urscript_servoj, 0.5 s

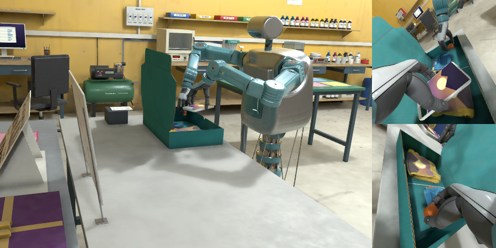R joints 111 48 -124 114 68 -31 32, 486 -152 72, -1 0 -100, 69 72 -1, 25, tips 15 25 124, 21 65 125, 4 65 125. L joints 80 44 -62 107 82 -70 -2, 503 119 177, 0 0 -100, -49 87 0, 73, tips 15 -3 124, 21 -91 125, 4 -92 125. Torso joints 278. Base. Camera 1158 1754 568, -33 -91 -27, -94 33 5
servoj([1.9393, 0.8452, -2.1579, 1.9928, 1.1809, -0.5365, 0.5520]) # right
rq_move(188) # right
set_thumb([0.015, 0.025, 0.124]) # right
set_index([0.021, 0.065, 0.125]) # right
set_middle([0.004, 0.065, 0.125]) # right
servoj([1.3894, 0.7613, -1.0860, 1.8657, 1.4290, -1.2286, -0.0357]) # left
rq_move(61) # left
set_thumb([0.015, -0.003, 0.124]) # left
set_index([0.021, -0.091, 0.125]) # left
set_middle([0.004, -0.092, 0.125]) # left
set_torso([0.278])
set_base([0.000, 0.000, 0.0000])

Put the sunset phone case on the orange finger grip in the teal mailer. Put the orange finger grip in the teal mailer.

servoj([1.8343, 0.8289, -2.1515, 1.9485, 1.0487, -0.4906, 0.6125]) # right
rq_move(227) # right
set_thumb([0.017, 0.039, 0.121]) # right
set_index([0.021, 0.053, 0.122]) # right
set_middle([0.004, 0.061, 0.124]) # right
servoj([1.3869, 0.6759, -1.0879, 1.7287, 1.5217, -1.2405, -0.2770]) # left
rq_move(99) # left
set_thumb([0.015, -0.017, 0.124]) # left
set_index([0.020, -0.081, 0.126]) # left
set_middle([0.004, -0.088, 0.125]) # left
